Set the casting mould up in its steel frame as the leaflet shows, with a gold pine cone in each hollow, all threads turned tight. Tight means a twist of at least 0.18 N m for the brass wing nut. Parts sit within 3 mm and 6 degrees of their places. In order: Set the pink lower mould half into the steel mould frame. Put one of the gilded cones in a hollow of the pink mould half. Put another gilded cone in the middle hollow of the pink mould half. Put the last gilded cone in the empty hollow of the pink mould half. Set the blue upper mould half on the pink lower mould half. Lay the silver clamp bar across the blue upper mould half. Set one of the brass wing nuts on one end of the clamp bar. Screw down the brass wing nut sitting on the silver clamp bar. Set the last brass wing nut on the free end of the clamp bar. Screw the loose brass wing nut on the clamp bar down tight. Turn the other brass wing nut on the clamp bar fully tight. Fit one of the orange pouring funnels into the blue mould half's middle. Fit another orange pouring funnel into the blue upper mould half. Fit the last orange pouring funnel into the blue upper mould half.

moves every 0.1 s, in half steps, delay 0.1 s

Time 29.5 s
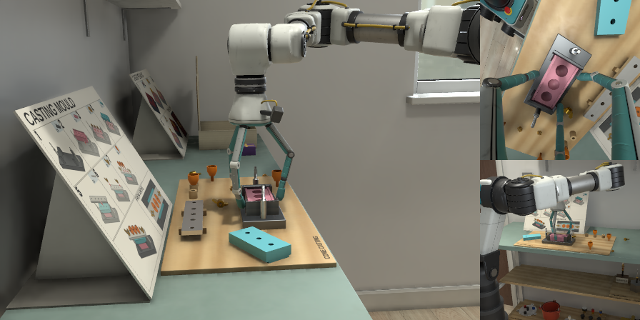C513 R507574482500600500400500493092t500445700i543525700m454526700e550489561

Rt500504500i502501500m502499500
R499498497i497499500
hold
Ri498499500
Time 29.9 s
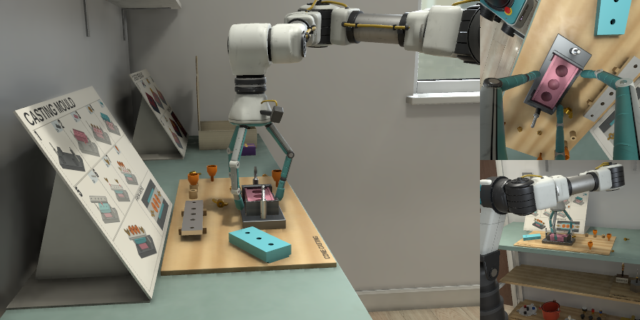C513 R506574482500600500400500493090t500449700i545526699m456526699e550489561

Ri499499500
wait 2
R501484498
R501468498
R501438498
R502414501500502500500
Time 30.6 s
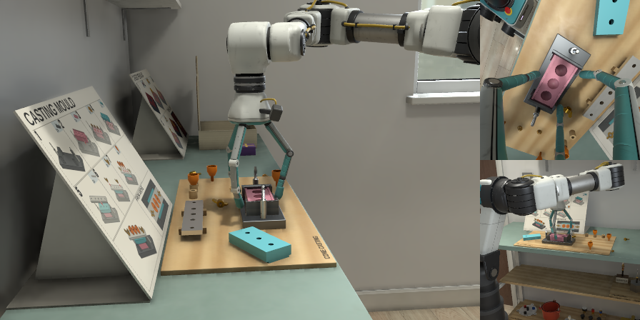C513 R506571482500600500400500493089t500449700i544525699m456525699e551487561

R499404515
R495410535501506498500t500503500i497499500m502499500
R486442567501512498500t500508500i493496500m507496500e538478538
R480474594500518500500t500512500i490494500m510494500e549496552
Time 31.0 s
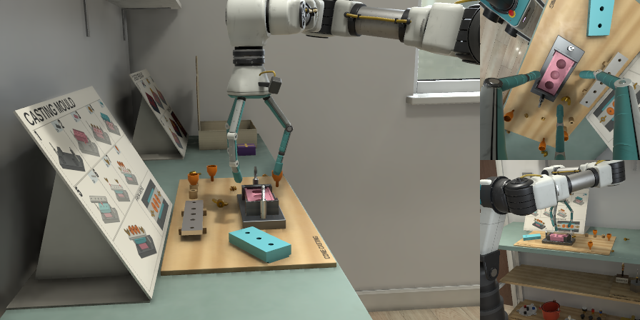C513 R505558485500600500400500495085t500451700i542525699m457525700e554481564

R475508619500522500500t500512500i490494500m510494500e559510563
R473526633500524500500t500512500i490494500m510494500
R470536638500524500500t500512500i490494500m510494500
R471538637502524501500t500512500i490494500m511494500
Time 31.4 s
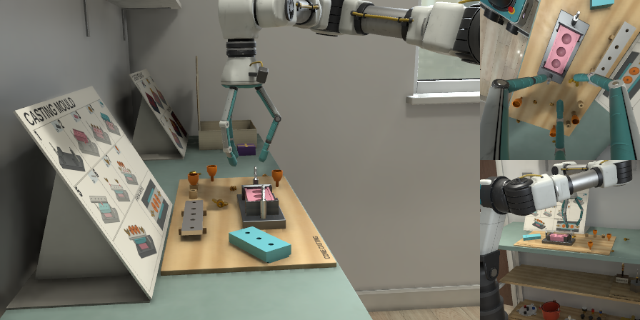C513 R501558503500600499400500506055t500467700i530517699m470517700e563484573

R473540627502522501500t500511500i490494500m511494500
R479540610502518501500t500505500i496498500m504497500
R486540577502514501500t500503500i496498500m504497500
R492536545t500504499i496498499m504497499
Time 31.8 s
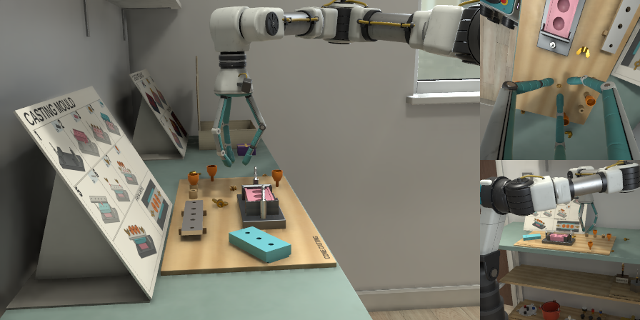C513 R497565522500600499402501518031t500479700i520511699m481511700e570489580

R498524519t500508498i490494497m510495497
R500512504t500501500i499499500m501500500
Rt500497501
hold
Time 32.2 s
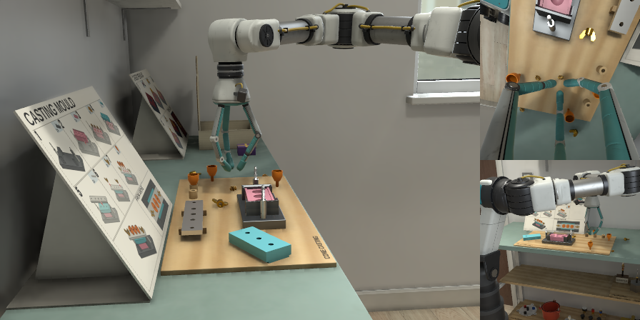C513 R496569527500600500402500520016t500485698i513507698m487507698e571490580

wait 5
R502496496
hold
hold
R502504496e500498500
R503514495e498502499
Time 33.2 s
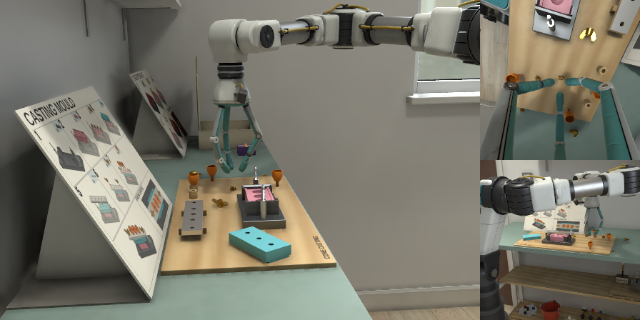C513 R496569526500600500402500520025t500481699i516509699m484509699e571490580

R502530492e496510498
R501542489e495516497
R502548492
R501546494
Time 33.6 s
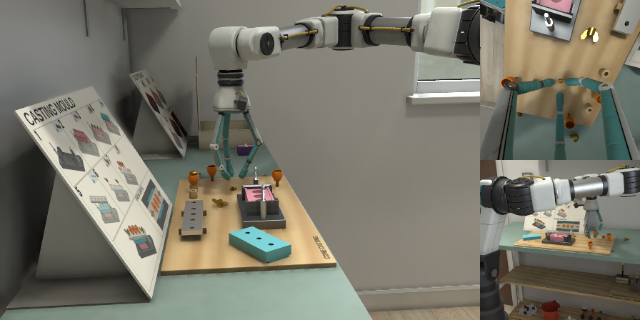C513 R496574525500600500402500520025t500481699i516509699m484509699e570491580

R502536496
R502526496
R504514497
R504506497
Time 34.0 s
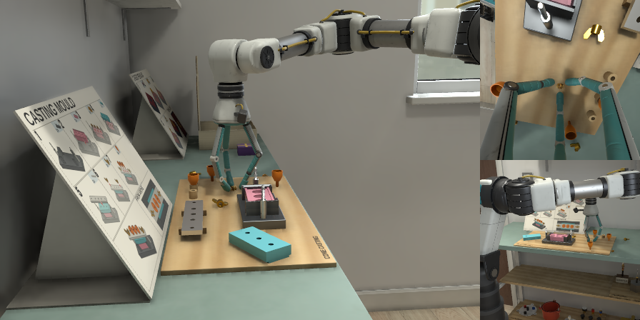C513 R496580525500600500402500520025t500481699i516509699m484509699e569493580

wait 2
R501500498m499500500
Rt500499500
hold
R501498498
Rt500504500i496498500m503498500
hold
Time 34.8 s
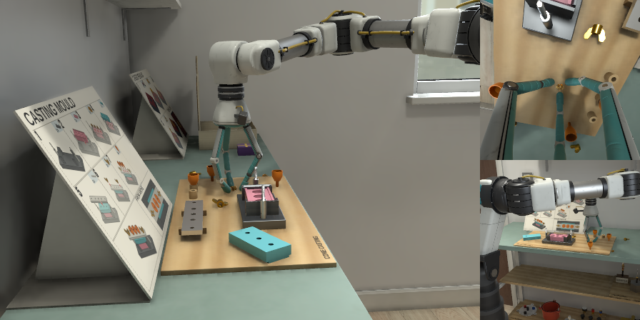C513 R496581525500600500402500520025t500481699i516509699m484509699e569494579

Rt500505500m504498500
Rt500504500i496498500m504498500
Rt500504500
Rt500504500i496498500m504498500
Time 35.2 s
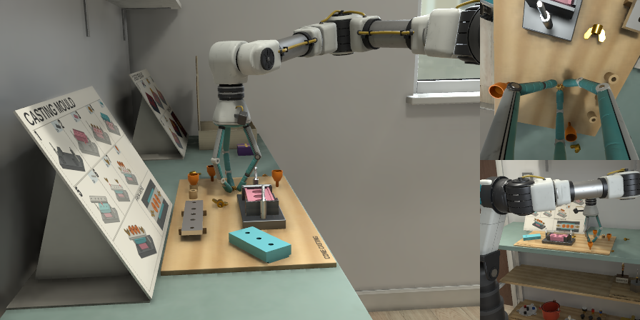C513 R496581525500600500402500520013t500487699i511506699m488506699e569494579

Rt500505500i496498500m504498500
Rt500501499i498499499m502499499
Rt500505498i493496497m507496497
Rt500509496i488493495m512493495
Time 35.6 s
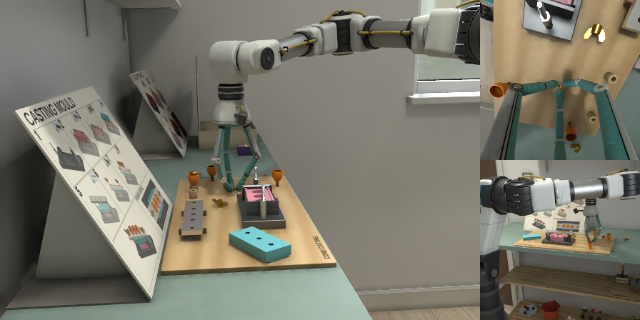C513 R496581525500600500402500520010t500489699i510505699m489506699e569494579

hold
hold
R504486497t500504499i493497498m508495497
R504474497i493497497
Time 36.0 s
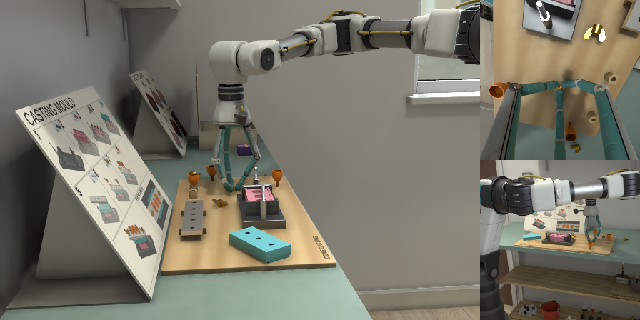C513 R496581525500600500402500520009t500490699i509505699m490506699e569494579

R504450491500496500500
R509432482500490500500
R513426464500468500500e494470493
R519432449501446498500e488468488
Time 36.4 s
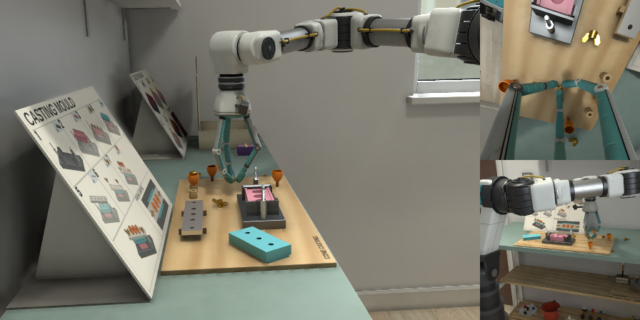C513 R497572523500600500401500515009t500489699i509505699m489506699e569491579

R525442437501428498500
R530448428501418498500
R532450422500416500500
R531450420500414500500
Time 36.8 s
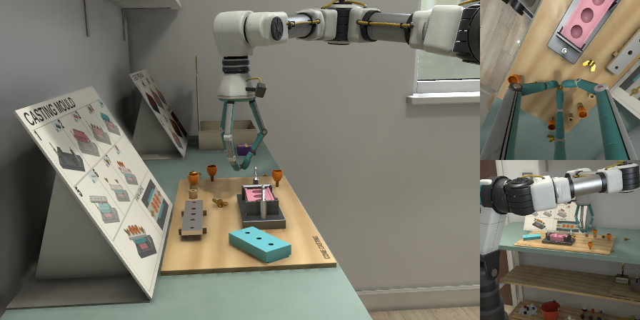C513 R500565515500600500402500481009t500489699i509505699m489506699e567487578

R533452421500414500500
R530454421500414500500e474480475
R531460424499416497500e476476475
R528466427498418499500
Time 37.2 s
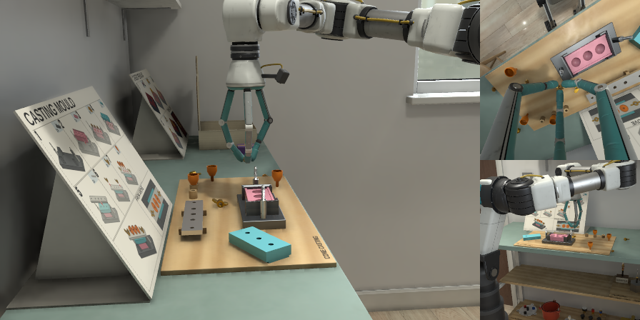C513 R505557501500600500425500434009t500489699i509505699m489506699e562483573

R526486435499426497500
R522506444500438500500
R517538459500458500500
R513560473
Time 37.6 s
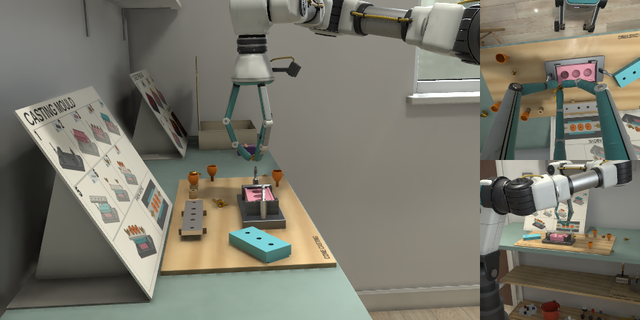C513 R509556493501600500450500413009t500489699i509505699m489506699e559482569

R509564485
R506552492
R504532495
hold
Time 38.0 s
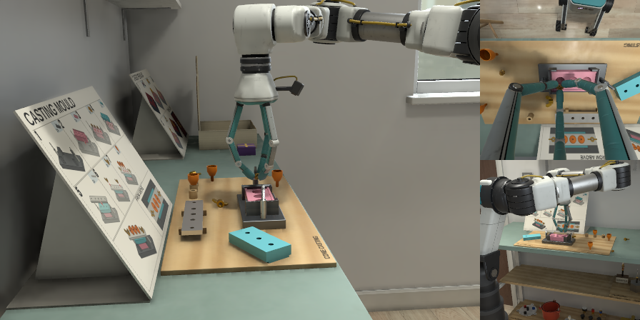C513 R510566490501600500456500410009t500489699i509505699m489506699e557488568

hold
hold
hold
R504506497
R504514497
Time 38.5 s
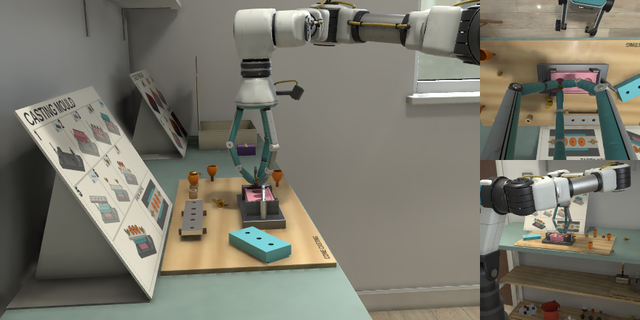C513 R510567490500600500456500410009t500489699i509505699m489506699e557488568

R504522497
R503524499
hold
R503510499i493498498m509496497
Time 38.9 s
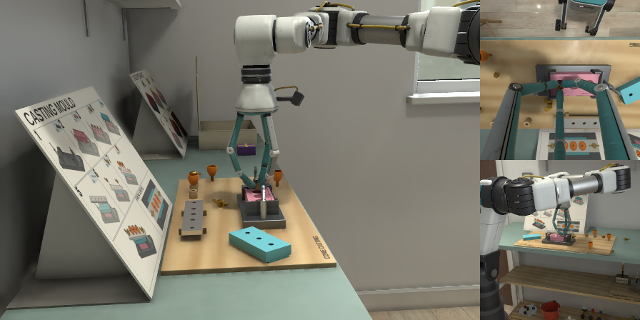C513 R510570490501600500456500410009t500489699i509505699m489506699e557490568

hold
hold
hold
hold
Rt500502499i496499499m504497498
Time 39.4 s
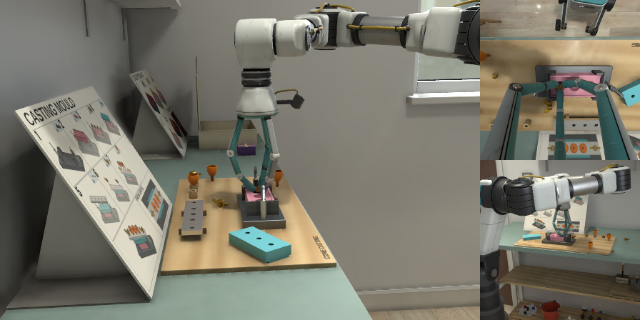C513 R510571490501600500456500410009t500489699i509505699m490506699e557490569

Rt500499500i500500501m500500501
Ri501500500m499501500
Rt500499500i502501500m499501500
Rt500498500m498501499
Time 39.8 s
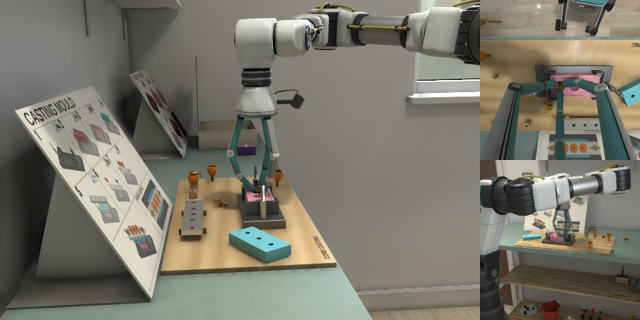C513 R510571490501600500456500410012t500488699i511506700m488507700e557490569

Ri501501500
Rt500498500i501501500
Ri502501500
hold
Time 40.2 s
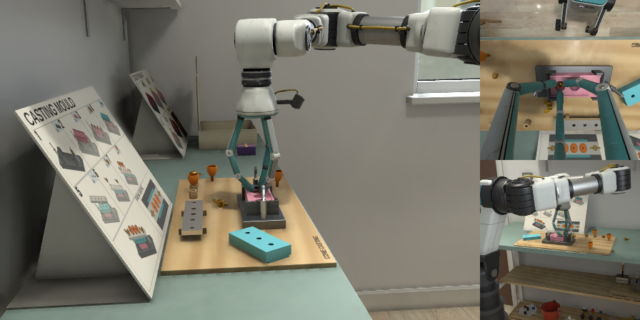C513 R510571490501600500456500410016t500485699i512507699m487508699e557490569

hold
hold
Rt500499500
R502492496
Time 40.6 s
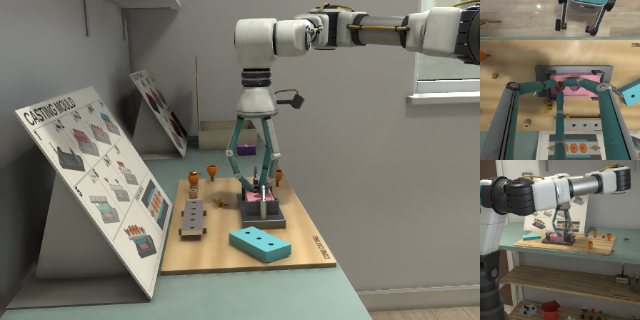C513 R510571490501600500456500410017t500485699i513507699m487508699e557490569

R502480496
R501458498e505478503
R502430505e511466505
R502418519m500500501e522458515
